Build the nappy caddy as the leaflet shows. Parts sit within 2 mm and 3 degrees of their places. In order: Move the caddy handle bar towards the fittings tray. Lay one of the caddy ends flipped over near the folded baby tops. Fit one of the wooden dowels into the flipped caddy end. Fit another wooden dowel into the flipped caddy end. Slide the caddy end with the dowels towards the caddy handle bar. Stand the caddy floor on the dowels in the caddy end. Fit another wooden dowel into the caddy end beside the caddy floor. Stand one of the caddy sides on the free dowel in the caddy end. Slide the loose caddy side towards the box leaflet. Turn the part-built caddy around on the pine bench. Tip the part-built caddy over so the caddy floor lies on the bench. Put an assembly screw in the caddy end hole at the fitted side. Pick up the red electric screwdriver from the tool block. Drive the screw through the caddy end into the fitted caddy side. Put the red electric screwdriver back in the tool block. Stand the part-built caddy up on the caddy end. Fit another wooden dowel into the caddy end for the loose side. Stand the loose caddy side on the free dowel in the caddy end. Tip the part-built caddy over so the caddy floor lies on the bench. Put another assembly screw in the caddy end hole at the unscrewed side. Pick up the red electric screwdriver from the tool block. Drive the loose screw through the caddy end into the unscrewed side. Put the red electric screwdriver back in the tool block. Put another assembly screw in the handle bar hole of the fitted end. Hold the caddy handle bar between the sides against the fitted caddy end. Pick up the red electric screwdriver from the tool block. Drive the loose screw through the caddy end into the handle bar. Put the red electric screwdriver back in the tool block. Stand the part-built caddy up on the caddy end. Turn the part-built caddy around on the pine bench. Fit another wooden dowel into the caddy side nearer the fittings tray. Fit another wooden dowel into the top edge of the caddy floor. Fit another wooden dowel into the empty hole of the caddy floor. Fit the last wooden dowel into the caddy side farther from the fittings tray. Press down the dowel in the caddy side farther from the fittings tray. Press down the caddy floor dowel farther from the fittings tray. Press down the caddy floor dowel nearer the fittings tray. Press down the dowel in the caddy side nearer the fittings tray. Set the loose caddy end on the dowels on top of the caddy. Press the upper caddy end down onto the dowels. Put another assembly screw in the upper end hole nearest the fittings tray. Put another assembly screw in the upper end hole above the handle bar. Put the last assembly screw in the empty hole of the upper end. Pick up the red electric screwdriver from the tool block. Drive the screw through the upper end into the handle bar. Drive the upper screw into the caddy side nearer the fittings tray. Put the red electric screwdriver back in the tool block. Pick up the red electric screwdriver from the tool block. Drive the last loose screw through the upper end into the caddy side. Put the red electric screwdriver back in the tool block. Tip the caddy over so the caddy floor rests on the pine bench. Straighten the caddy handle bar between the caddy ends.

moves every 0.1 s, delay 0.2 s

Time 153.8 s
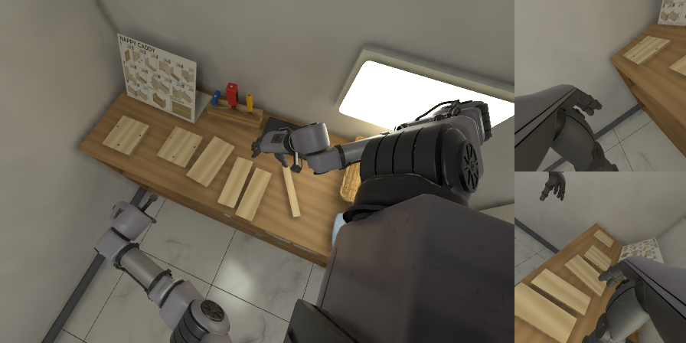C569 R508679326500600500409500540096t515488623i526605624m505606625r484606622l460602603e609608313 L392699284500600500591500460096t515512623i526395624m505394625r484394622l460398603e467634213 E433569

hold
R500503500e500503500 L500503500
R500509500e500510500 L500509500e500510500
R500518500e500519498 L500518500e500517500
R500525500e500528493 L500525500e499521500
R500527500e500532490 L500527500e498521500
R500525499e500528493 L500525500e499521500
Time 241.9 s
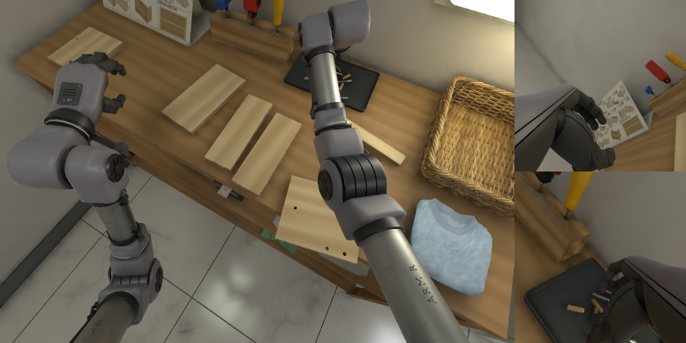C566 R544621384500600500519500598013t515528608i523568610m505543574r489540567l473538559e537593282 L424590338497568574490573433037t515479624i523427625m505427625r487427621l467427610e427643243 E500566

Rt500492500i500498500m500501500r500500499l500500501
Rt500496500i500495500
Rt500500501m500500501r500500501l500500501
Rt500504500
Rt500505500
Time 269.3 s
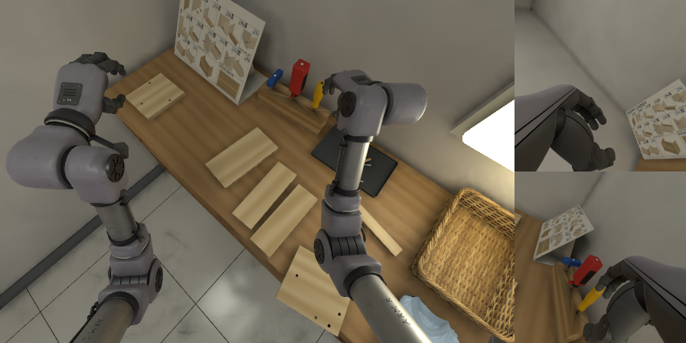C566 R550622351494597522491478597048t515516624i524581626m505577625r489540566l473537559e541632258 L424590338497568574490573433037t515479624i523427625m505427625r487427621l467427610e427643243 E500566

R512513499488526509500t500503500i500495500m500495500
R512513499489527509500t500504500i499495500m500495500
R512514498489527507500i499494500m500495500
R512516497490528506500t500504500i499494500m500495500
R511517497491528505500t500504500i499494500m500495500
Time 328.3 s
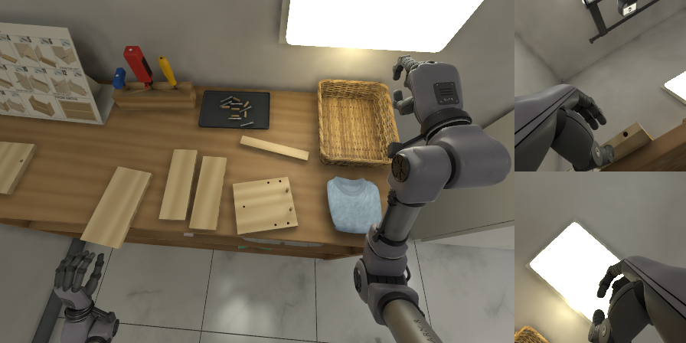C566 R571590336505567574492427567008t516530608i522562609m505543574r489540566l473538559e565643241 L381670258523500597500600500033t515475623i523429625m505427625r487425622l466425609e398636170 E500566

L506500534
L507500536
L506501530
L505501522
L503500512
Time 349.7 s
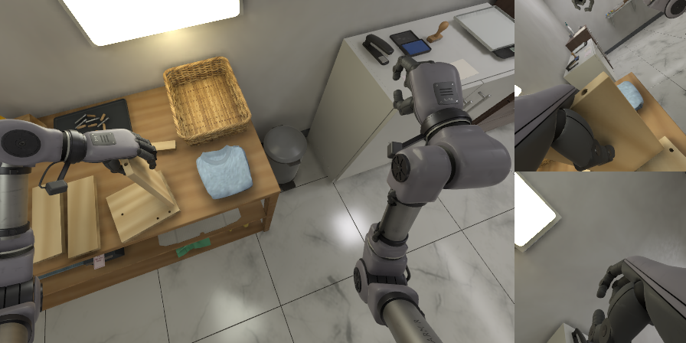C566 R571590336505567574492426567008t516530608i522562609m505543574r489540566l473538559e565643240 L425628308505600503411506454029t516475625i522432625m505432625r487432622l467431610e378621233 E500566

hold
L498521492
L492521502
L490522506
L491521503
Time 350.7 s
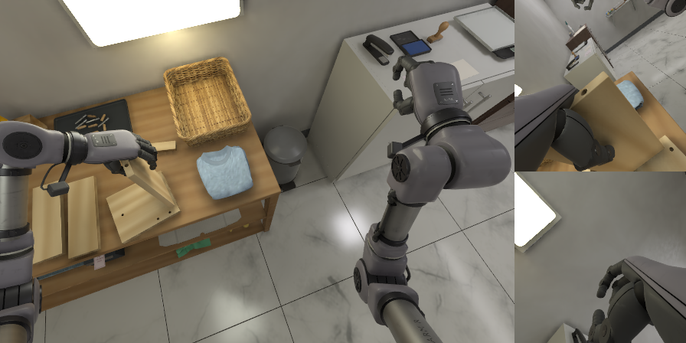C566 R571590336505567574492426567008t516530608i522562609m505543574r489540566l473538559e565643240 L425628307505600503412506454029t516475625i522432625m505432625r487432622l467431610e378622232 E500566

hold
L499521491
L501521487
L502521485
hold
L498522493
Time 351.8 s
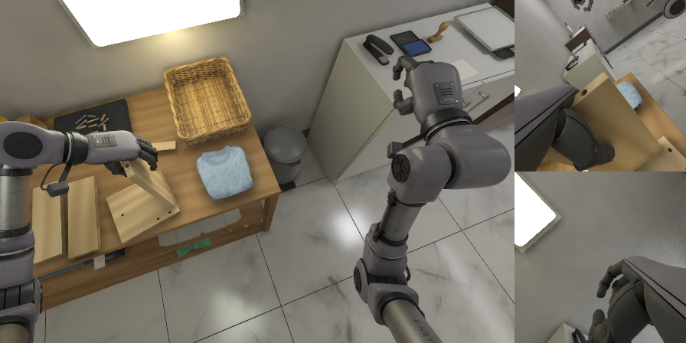C566 R571590336505567574492426567008t516530608i522562609m505543574r489540566l473538559e565643240 L425628308505600503411506454029t516475625i522432625m505432625r487432622l467431610e379622234 E500566

L499521489
hold
hold
hold
L499521490
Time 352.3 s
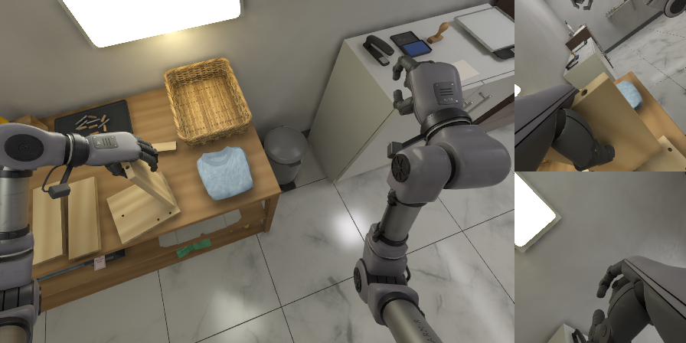C566 R571590336505567574492426567008t516530608i522562609m505543574r489540566l473538559e565643240 L425629307505600502412506454029t516475625i522432625m505432625r487432622l467431610e378622232 E500566

L502521486
L502521484
L501522486
L498522492
L492522502
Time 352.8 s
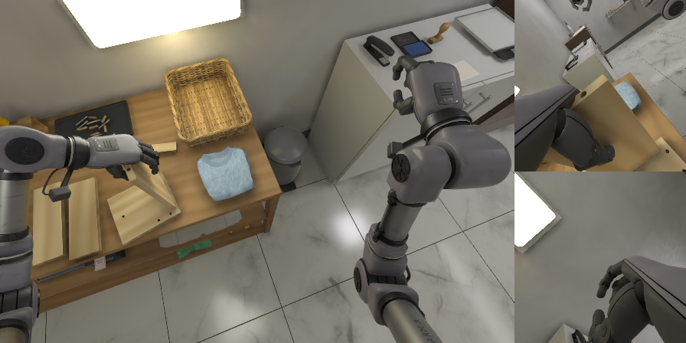C565 R571590336505567574492426567008t516530608i522562609m505543574r489540566l473538559e565643240 L426629305506600502411506454029t516475625i522432625m505432625r487432622l467431610e378622231 E500566

L489522505
L491522503
L494521497
L498521491
L499521489
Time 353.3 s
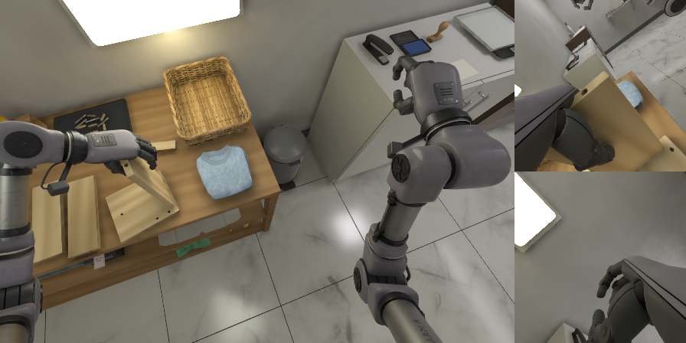C566 R571590336505567574492426567008t516530608i522562609m505543574r489540566l473538559e565643240 L425629308505600503411506454029t516475625i522432625m505432625r487432622l467431610e379622233 E500566

L499521490
hold
hold
L499521492
L501521489
L503522485
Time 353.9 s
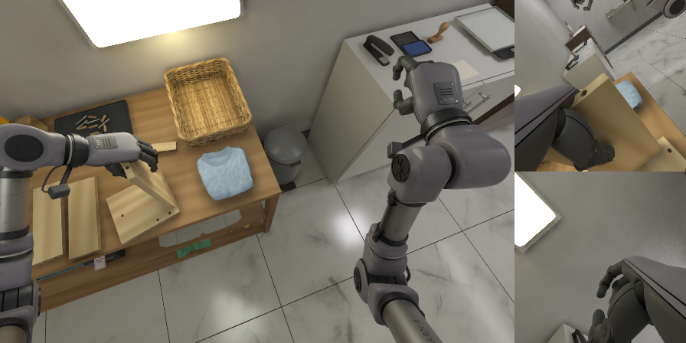C566 R571590336505567574492426567008t516530608i522562609m505543574r489540566l473538559e565643240 L425629307506600502411506454029t516475625i522432625m505432625r487432622l467431610e378622232 E500566

L503522485
L501522489
L496522499t499499500
L491522506
L491522506
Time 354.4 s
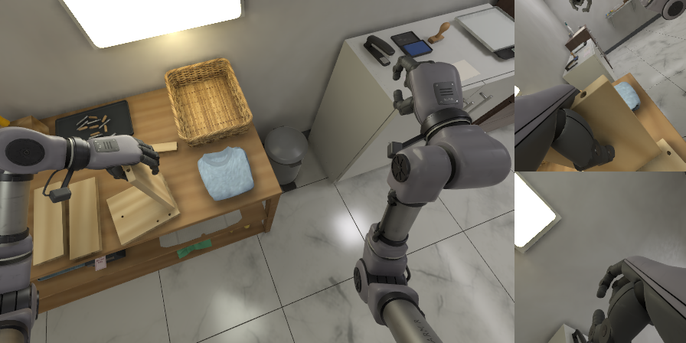C566 R571590336505567574492426567008t516530608i522562609m505543574r489540566l473538559e565643240 L426629306506600502411506454029t515476625i522432625m505432625r487432622l467431610e378622231 E500566

L493521502
L496521496t500498499
L500520490
L500520490t500497499
hold
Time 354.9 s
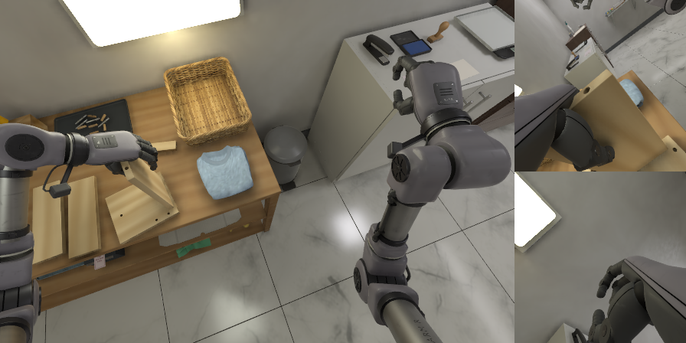C566 R571590336505567574492426567008t516530608i522562609m505543574r489540566l473538559e565643240 L425629307505600504412506454029t515476624i522432625m505432625r487432622l467431610e378622232 E500566

hold
hold
L500521492t501497500
L502521488
L504521484t501496500
L504522484
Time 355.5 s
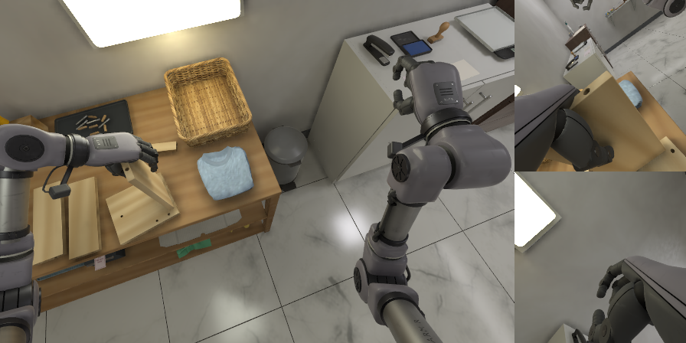C566 R571590336505567574492426567008t516530608i522562609m505543574r489540566l473538559e565643240 L425629307505600503411506454029t514476624i522432625m505432625r487432622l467431610e378622231 E500566

L502522488
L496522498
L491522506t502496499
L491522506
Lt500496499
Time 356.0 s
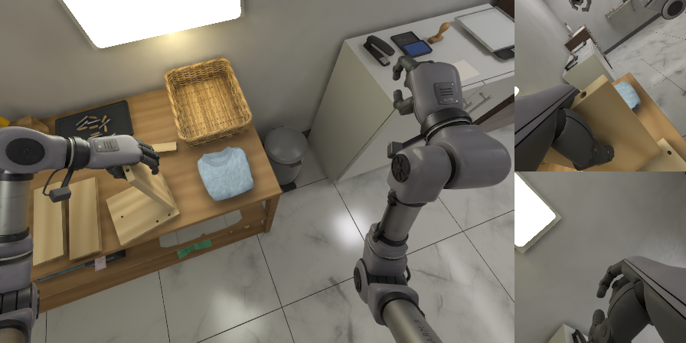C566 R571590336505567574492426567008t516530608i522562609m505543574r489540566l473538559e565643240 L425629306506600503411506455029t515475625i522432625m505432625r487432622l467431610e378622232 E500566

L496522496
L500521490
L500520490t499495499
Lt499495499
hold
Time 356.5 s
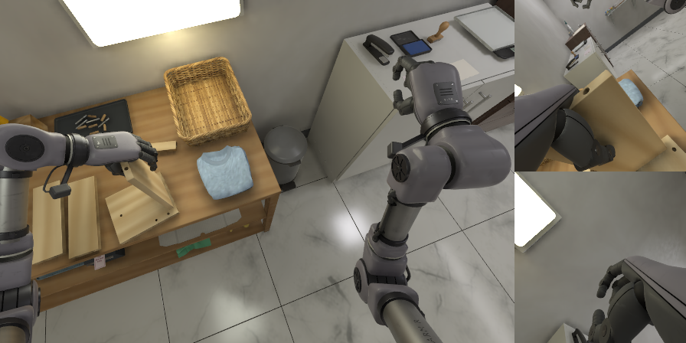C566 R571590336505567574492426567008t516530608i522562609m505543574r489540566l473538559e565643240 L425629307504600504411505454029t515475625i522432625m505432625r487432622l467431610e378622232 E500566

hold
L499505496498500498500t500497499i500498500m500498500r500498500l500498500
L499488499499500500500t501500499i500496500m500496500r500496500l499496500
L500473500500500498500t501501499
L500460501500499497500t501503500
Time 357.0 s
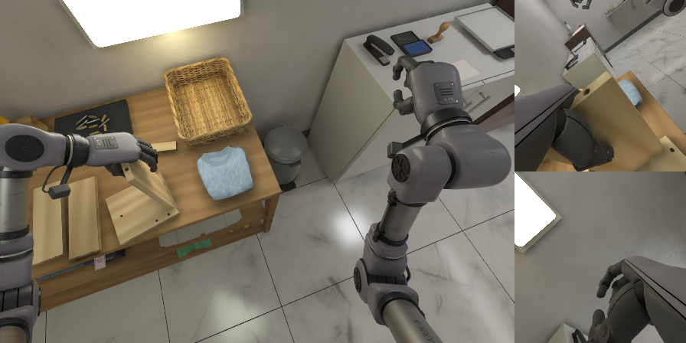C566 R571590336505567574492426567008t516530608i522562609m505543574r489540566l473538559e565643241 L424628307503600502411504454028t514474624i522431625m505431625r487431622l467430610e379621234 E500566

L500456501499499497500t500504501
L501457499499500497500
L501462499499500498500
L501468499499500498500t500501500
L501475500
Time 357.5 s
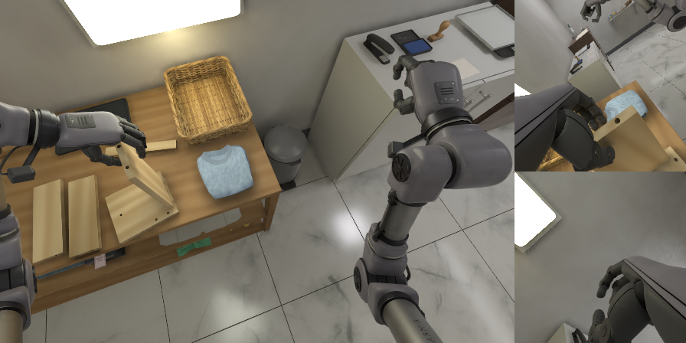C566 R571590336505567574492427567008t516530608i522562609m505543574r489540566l473538559e565643241 L425608307507600502412507454035t515478624i523428625m505428625r487428622l467427610e379613244 E500566

L501482499499500499500
L500491499
L500497500
hold
hold
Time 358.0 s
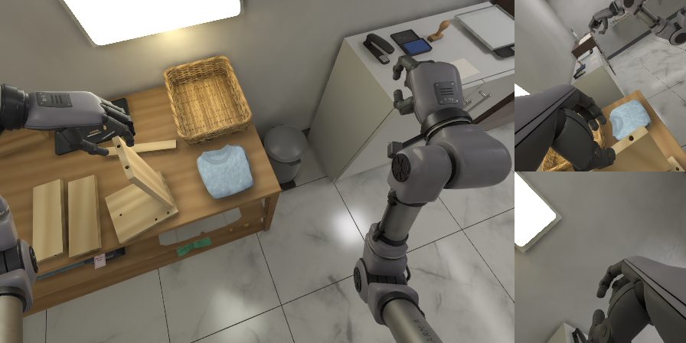C566 R571590336505567574492427567008t516530608i522562609m505543574r489540566l473538559e565643241 L425598306508600500412508453036t515479624i523428625m505428625r487428622l467427610e380610249 E500566

hold
hold
L500501499
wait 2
L500501500
hold
R500500500
R500498500 L500498500
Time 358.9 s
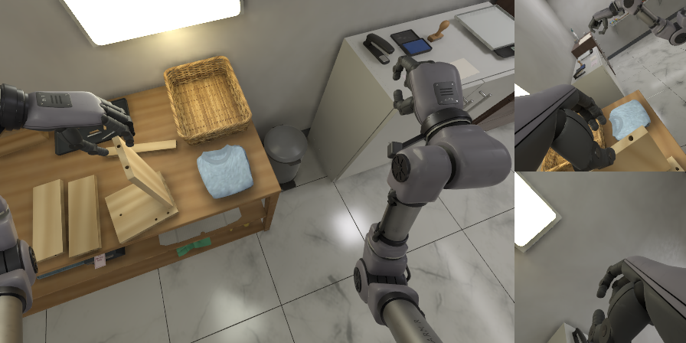C566 R571590336505567574492427567008t516530608i522562609m505543574r489540566l473538559e565643241 L425598306508600500412507453036t515479624i523428625m505428625r487428622l467427610e380610249 E500566

R500494500e500493500 L500494500e500493500
R500488500e500488499 L500488500e500487499
R500484500e500482498 L500484500e500482499
R500480500e500480500 L500480500e500480500
R500475500e500477503 L500475500e501477502
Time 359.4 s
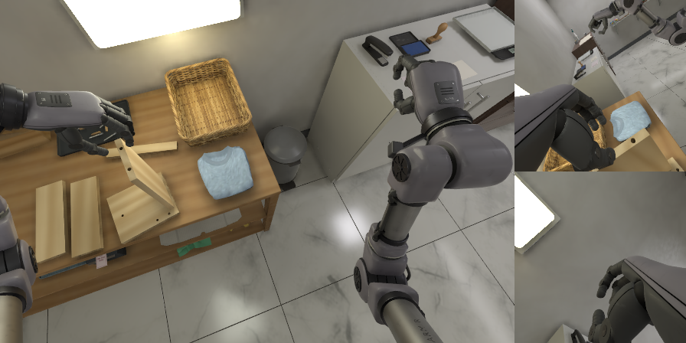C566 R571590336505567574492427567008t516530608i522562609m505543574r489540566l473538559e565643241 L425598306508600500412507453036t515479624i523428625m505428625r487428622l467427610e380610249 E500566

R500473500e500476504 L500473501e501476503
R500475500e500476502 L500475501e501477502
R500479500e500478500 L500479500e500478500
R500479500e500478500 L500479499e500478499
R500479500e500479500 L500478500e500479500
